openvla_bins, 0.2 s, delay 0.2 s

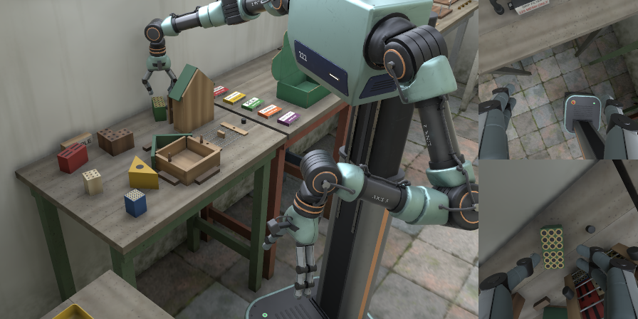R -300 -264 1879, -2 83 56, 97 -12 22, 55, tips 0 -36 145, 12 35 146, -12 35 146. L 96 227 1043, -25 86 45, -44 -51 74, 126, tips 0 75 145, 12 -74 147, -12 -74 147. Base. Camera 1801, 3 -83 -56

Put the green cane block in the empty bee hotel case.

127 136 133 128 128 128 111 128 128 128 128 128 128 128 128 128 128 128 128 128 128 128 255 128 128 128 128 128 128 128 128 128 128 128 128
